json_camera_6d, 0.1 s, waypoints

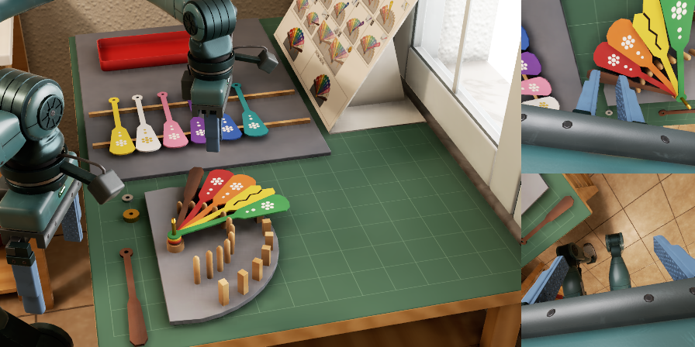R -231 103 911, 0 82 58, -15 57 -81, 110. L -73 -55 1291, 0 81 58, -10 58 -81, 22. Base. Camera 808, 0 -82 -58
{"right": {"position": [-0.231, 0.103, 0.911], "rotation": [0.988, 0.091, -0.123, -0.153, 0.571, -0.807], "gripper": 0.110}, "left": {"position": [-0.073, -0.055, 1.291], "rotation": [0.995, 0.060, -0.079, -0.099, 0.581, -0.808], "gripper": 0.022}, "base": [0.000, 0.000, 0.000]}

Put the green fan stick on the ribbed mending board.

{"right": {"position": [-0.231, 0.103, 0.911], "rotation": [0.988, 0.091, -0.122, -0.153, 0.571, -0.807], "gripper": 0.110}, "left": {"position": [-0.078, -0.037, 1.259], "rotation": [0.998, -0.035, 0.057, 0.067, 0.583, -0.810], "gripper": 0.022}, "base": [0.000, 0.000, 0.000]}
